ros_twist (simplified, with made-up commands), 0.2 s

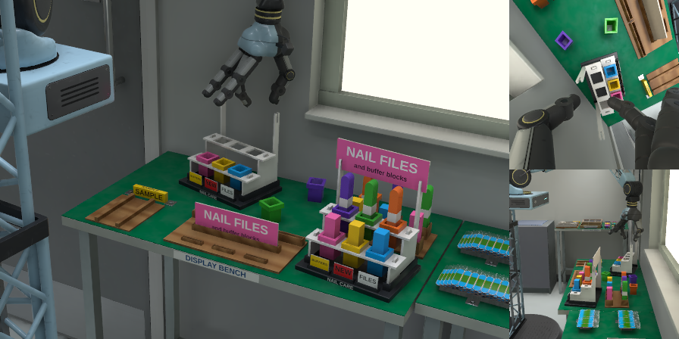R 736 -59 1016, -3 5 -100, -86 50 5, 48, tips 0 -37 176, 30 122 160, 0 34 178, -30 122 160. Camera -756 -957 1605, 78 48 -41, 53 -85 2

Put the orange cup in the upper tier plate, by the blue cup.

twist: {linear: {x: 0.052, y: -0.205, z: 0.059}, angular: {x: 0.04, y: -0.01, z: -0.69}}
gripper: {position: 0.051}
thumb: {thumb_x: 0.000, thumb_y: 0.000, thumb_z: 0.000}
index: {index_x: 0.000, index_y: 0.004, index_z: -0.005}
middle: {middle_x: 0.000, middle_y: 0.000, middle_z: 0.000}
ring: {ring_x: 0.000, ring_y: 0.006, ring_z: -0.007}
